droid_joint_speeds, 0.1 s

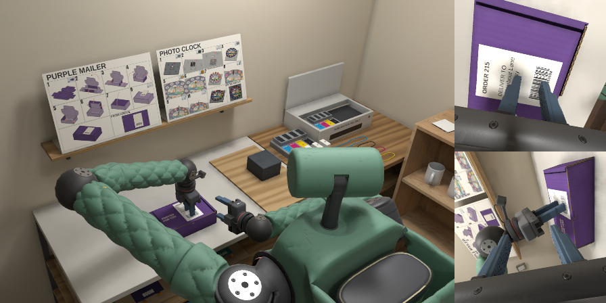R joints 49 41 -79 144 158 93 -8, 591 -62 186, 98 9 -20, -21 7 -98, 60. L joints 100 24 -117 102 95 -59 -14, 743 -29 77, 3 -12 -99, -100 -1 -3, 28. Torso joints 711. Base. Camera -457 705 1285, 67 -50 -55, -58 -81 4

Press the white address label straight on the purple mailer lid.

[0.00, 0.00, 0.01, 0.01, 0.01, 0.00, 0.00, 0.46, 0.05, 0.00, 0.05, 0.01, 0.03, -0.06, 0.00, 0.75, -0.001, 0.000, 0.000, 0.00]
